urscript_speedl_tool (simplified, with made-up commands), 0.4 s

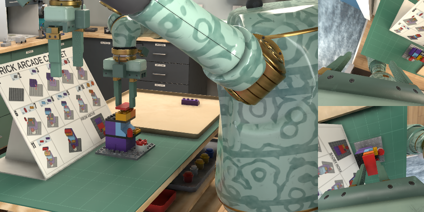R -89 360 1421, 1 100 -2, 93 -2 -38, 31. L -183 193 1063, 0 100 0, 20 0 98, 110. Base. Camera 499, 0 25 97, 100 -1 0

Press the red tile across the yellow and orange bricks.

right: speedl(in_tool([-0.002, -0.001, 0.017, 0.00, -0.03, 0.00]), a=5)
right: rq_move(255)
left: speedl(in_tool([0.000, 0.000, 0.000, 0.00, 0.00, 0.00]), a=5)
left: rq_move(0)
set_base([0.000, 0.000, 0.000])
